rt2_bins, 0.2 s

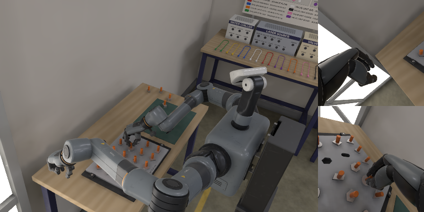R 511 59 54, 3 1 -100, 88 47 3, 4, tips 17 35 123, 24 56 125, 6 56 124, -14 42 57. L 522 456 187, 0 0 -100, -100 0 0, 23, tips 17 -27 124, 25 -66 125, 6 -66 124, -13 -40 66. Base. Camera -109 901 1043, 41 -71 -58, -82 -56 10

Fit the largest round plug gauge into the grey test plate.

0 128 128 124 128 128 128 255 128 128 128 128 128 128 128 128 128 128 128 128 128 128 128 128 128 128 195 128 128 128 128 128 128 128 128 128 128 128 128 128 128 128
